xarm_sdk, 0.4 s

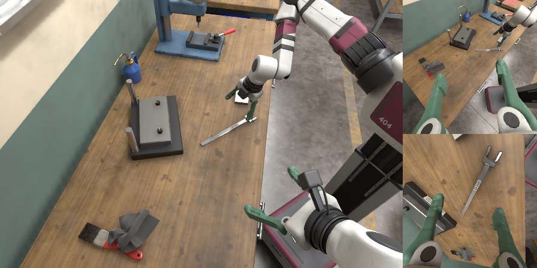R 265 -445 138, 18 -20 -96, -15 96 -23, 100. L 526 -42 414, -7 -81 -59, -97 -9 23, 100. Camera 762 72 900, -32 -51 -80, -84 54 0
right.set_servo_cartesian([264.8, -444.7, 138.3, -166.5, 8.0, -169.3])
right.set_gripper_position(850)
left.set_servo_cartesian([525.8, -42.0, 413.8, 158.4, -50.9, -67.7])
left.set_gripper_position(850)

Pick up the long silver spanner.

right.set_servo_cartesian([269.1, -446.8, 127.3, -167.9, 7.1, -170.9])
right.set_gripper_position(620)
left.set_servo_cartesian([526.0, -41.9, 413.8, 158.4, -50.9, -67.7])
